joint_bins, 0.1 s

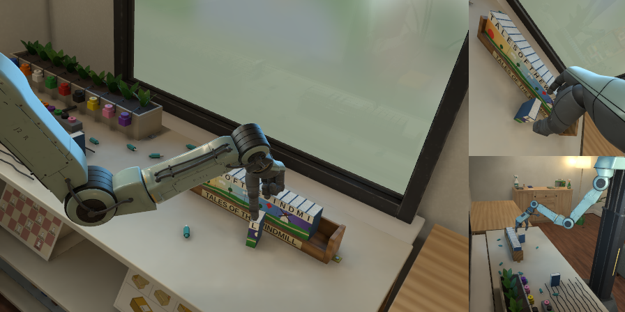R joints 39 25 90 23 -85 -51, 616 -328 888, 4 -17 -98, 97 23 0, 52, tips 19 7 149, 20 104 150, 8 52 89, -13 49 80. Torso joints 642. Base. Camera -246 -746 1591, 73 44 -52, 57 -81 12

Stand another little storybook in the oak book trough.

128 127 126 129 130 126 115 128 128 128 128 128 128 128 128 128 128 128 128 128 128 128 128
